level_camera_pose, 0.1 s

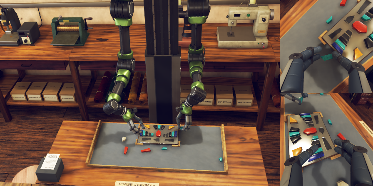R -92 1406 1469, 62 65 -44, -40 -22 -89, 41, tips 0 -30 145, 12 28 147, -12 29 147. L 156 1404 1464, -25 84 -48, -58 27 77, 28, tips 0 23 145, 12 -20 146, -12 -23 146. Base. Camera 2356, -4 61 79, 100 7 0
R477852617562565456460478411041t500500500i500500500m500500500 L539851616475584452442527577028t500500500i500500500m500500500 B500500500

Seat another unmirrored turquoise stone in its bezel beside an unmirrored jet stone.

R466853616567560456464474410041t500499500 L537851617451581467487531594024t500497499m500503499
